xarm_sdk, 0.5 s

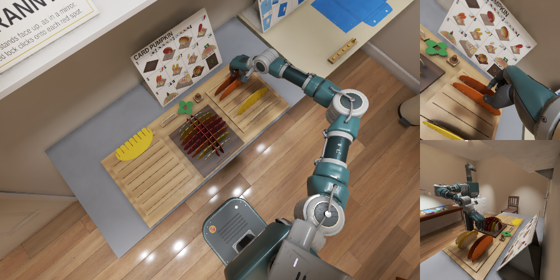R 620 -438 174, 0 1 -100, 99 12 0, 5, tips 15 32 125, 15 61 126, 6 44 74, -9 40 66, -21 39 60. Base. Camera 272 34 1082, 20 -19 -96, -65 -76 1
arm.set_servo_cartesian([620.4, -438.1, 174.0, -180.0, -0.6, 96.9])
arm.set_gripper_position(46)
arm.move_thumb(15.0, 32.4, 124.6)
arm.move_index(15.5, 61.4, 125.9)
arm.move_middle(6.4, 43.7, 74.5)
arm.move_ring(-9.5, 40.1, 66.2)
arm.move_little(-21.0, 39.3, 59.8)
base.move(0.0, 0.0, 0.0)

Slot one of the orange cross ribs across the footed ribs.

arm.set_servo_cartesian([627.1, -463.8, 140.6, -179.5, 0.2, 90.5])
arm.set_gripper_position(45)
arm.move_thumb(15.0, 31.7, 124.1)
arm.move_index(15.4, 61.3, 125.9)
arm.move_little(-21.3, 39.8, 59.1)
base.move(0.1, -0.2, 0.0)
